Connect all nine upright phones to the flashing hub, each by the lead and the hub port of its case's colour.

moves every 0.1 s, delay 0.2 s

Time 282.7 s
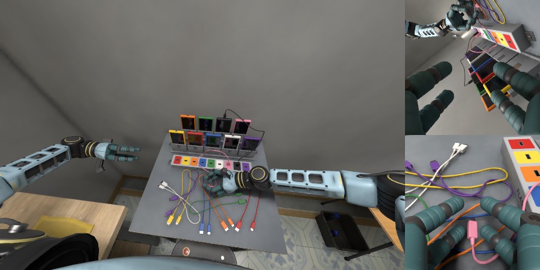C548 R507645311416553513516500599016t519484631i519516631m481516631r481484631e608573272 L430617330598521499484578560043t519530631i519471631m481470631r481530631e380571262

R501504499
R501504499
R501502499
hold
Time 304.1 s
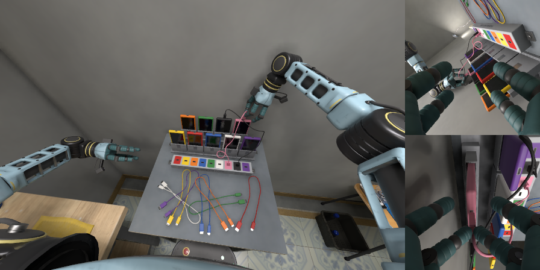C548 R554596368473596503488499401037t519473631i519527631m481508629r481492629e586549292 L430617329598521499484578560043t519530631i519471631m481470631r481530631e379571261

hold
hold
R500499498501500500500
R500500498
R500502498501500501500
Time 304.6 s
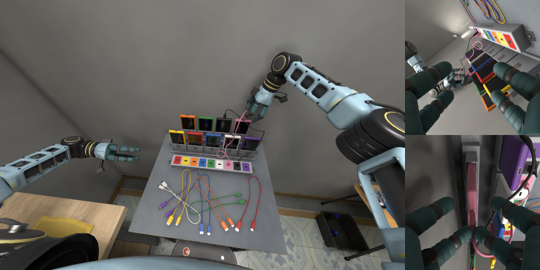C548 R554596368473596503488500401037t519473631i519527631m481508629r481492629e586549292 L430617329598521499484578560043t519530631i519471631m481470631r481530631e379571261

R501503498
R501505498e498498502
R500507498e498499502
R500508499e497501502
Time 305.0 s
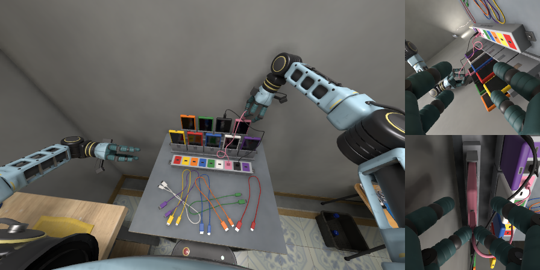C548 R553597369472596504488500401037t519473631i519527631m481508629r481492629e586549292 L430617329598521499484578560043t519530631i519471631m481470631r481530631e380571261

R500509499
R501511499
R501511499
hold
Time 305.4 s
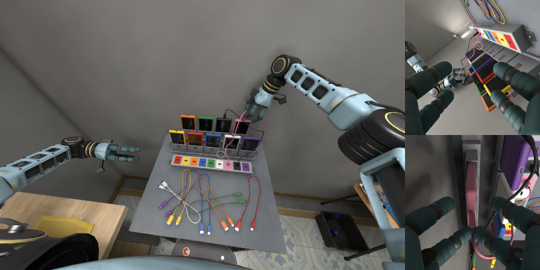C548 R553598369471596504488501401037t519473631i519527631m481508629r481493628e587549292 L430617330598521499484578560043t519530631i519471631m481470631r481530631e380571262

Rr500517492
Rr500517491
hold
hold
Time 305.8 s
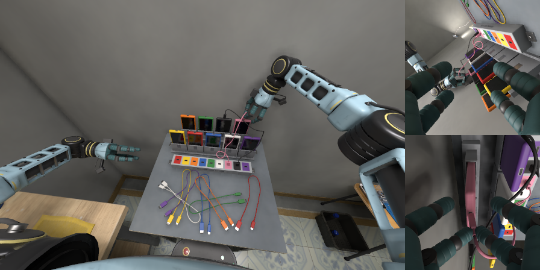C548 R554598369471596504488501401037t519473631i519527631m481509629r481494627e587550293 L430617330598521499484578560043t519530631i519471631m481470631r481530631e380571263

R501507501499500498500
R500505502498500497500
R500504502
R500505502
R500508501
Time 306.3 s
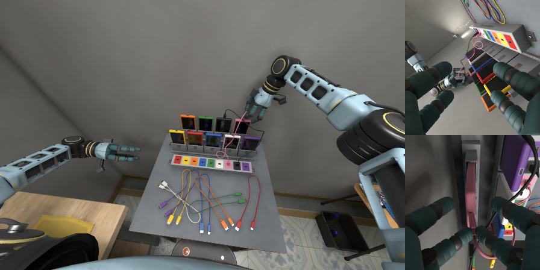C548 R553598369472596503489500401037t519473631i519527631m481509629r481494627e585549293 L430617330598521499484578560043t519530631i519471631m481470631r481530631e380571263

R501510500
R501512500
R501514500
R501516501
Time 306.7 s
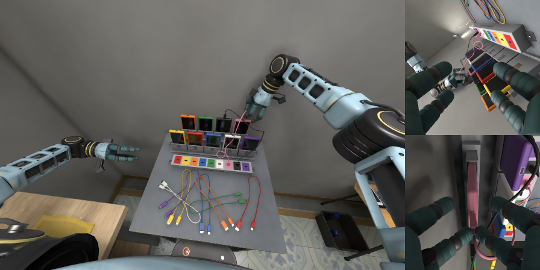C548 R553598370472596503489500401037t519473631i519527631m481509629r481494627e584549294 L430617330598521499484578560043t519530631i519471631m481470631r481530631e380571263

hold
hold
hold
R501505499t500497500i500503500m500521502r500475504
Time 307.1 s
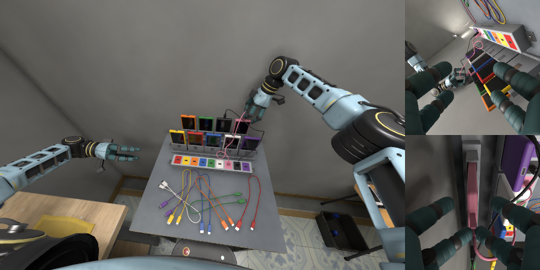C548 R553599370472596503489500401037t519473631i519527631m481508629r481493627e584550294 L430617330598521499484578560043t519530631i519471631m481470631r481530631e380571263

R501500499500500499500m500529502r500468503
R500498499m500533502r500465503
Rm500516501r500484501
Rm500501500r500496500
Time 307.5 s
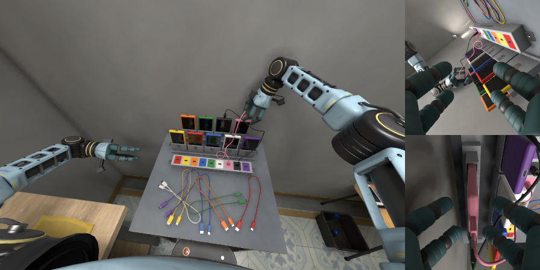C548 R553600369472596502489499401041t519472631i519529631m481530631r481471631e585550292 L430617330598521499484578560043t519530631i519471631m481470631r481530631e380571261

R503495498m500494500
R514494497m500494500r500503500
R526490494498501501500r500504500
R530488485492509503500
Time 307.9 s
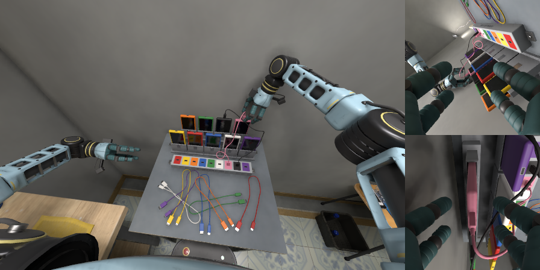C548 R554598369473596503489500401042t519471631i519529631m481532631r481467631e586549292 L430617329598521499484578560043t519530631i519471631m481470631r481530631e380571261

R525490474484518505500r500503500
R514498461477526506500r500501500
R504507452473529505500e526507485
R496516445470530504500e530511482
